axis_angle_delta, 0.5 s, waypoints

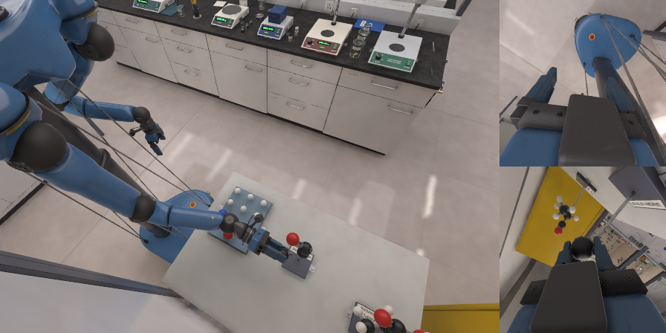R 649 -391 145, 84 -52 -14, 28 63 -72, 41. L 81 216 63, 0 0 -100, 0 -100 0, 94. Base. Camera 576 -557 1002, -3 54 -84, 100 -5 -6

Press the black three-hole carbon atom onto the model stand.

right position: 0.8 0.1 0.3; rotation: -0.83 0.07 0.55 0.8; gripper: 3.1
left position: 0.0 0.0 0.0
base: 0.0 0.0 0.0
